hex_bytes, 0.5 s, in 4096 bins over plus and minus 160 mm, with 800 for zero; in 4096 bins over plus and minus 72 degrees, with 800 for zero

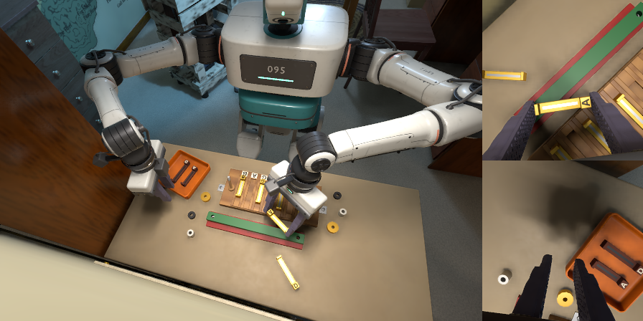R -256 627 288, 1 100 0, 6 0 100, 30. L 53 641 204, -22 96 -19, -64 0 77, 73. Base. Camera 715, -6 85 52, 100 7 0

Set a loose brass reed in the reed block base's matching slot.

800800800800800800C4B7CFB357E37537FFA2B810800800800
